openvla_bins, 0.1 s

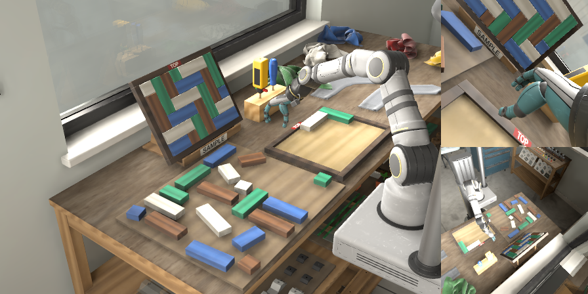R 190 -85 1828, -1 86 51, -82 -30 49, 52, tips 13 7 105, 18 71 105, 3 71 105. Base. Camera 959, -3 -85 -52

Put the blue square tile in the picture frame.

113 134 118 127 126 127 164 128 128 128 128 128 128 128 128 128 128 128 128
